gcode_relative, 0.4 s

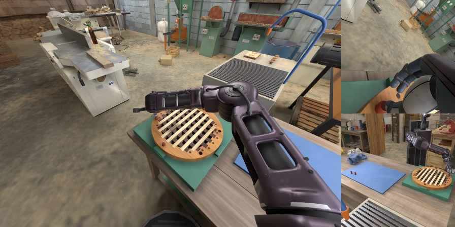R 584 82 93, 10 0 -99, 99 4 10, 20, tips 12 24 104, 20 56 105, 5 57 105, -8 34 56, -18 32 50. Base. Camera 130 0 538, 72 1 -70, 2 -100 0

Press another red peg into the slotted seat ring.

G91 G1 X-0.2 Y0.3 Z-2.7 A0.0 B0.0 C0.0 S22.7
M100 (thumb) 0.2 -1.0 0.3
